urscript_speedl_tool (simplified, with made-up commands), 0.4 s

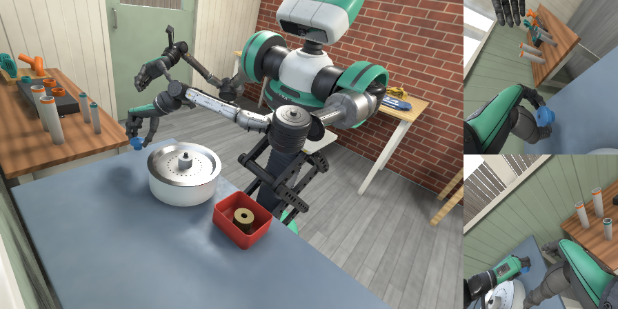R -232 317 874, 28 38 -88, -95 23 -20, 96, tips 15 -12 123, 21 106 124, 4 106 125, -13 107 122, -28 104 102. L -232 445 680, -23 90 -37, 85 0 -52, 38, tips 15 -18 124, 24 -71 125, 6 -72 125, -10 -42 57, -22 -41 52. Camera 533, 9 55 83, 99 -16 0

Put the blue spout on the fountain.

right: speedl(in_tool([0.000, 0.000, 0.000, 0.00, 0.00, 0.00]), a=5)
right: rq_move(0)
right: set_thumb([0.000, 0.000, 0.000])
right: set_index([0.000, 0.000, 0.000])
right: set_middle([0.000, 0.000, 0.000])
right: set_ring([0.000, 0.000, 0.000])
right: set_little([0.000, 0.000, 0.000])
left: speedl(in_tool([-0.095, 0.055, -0.209, 0.08, 0.00, 0.18]), a=5)
left: rq_move(193)
left: set_thumb([0.000, 0.000, 0.000])
left: set_index([0.000, 0.000, 0.000])
left: set_middle([0.000, 0.000, 0.000])
left: set_ring([0.001, -0.004, -0.001])
left: set_little([-0.001, -0.002, -0.002])
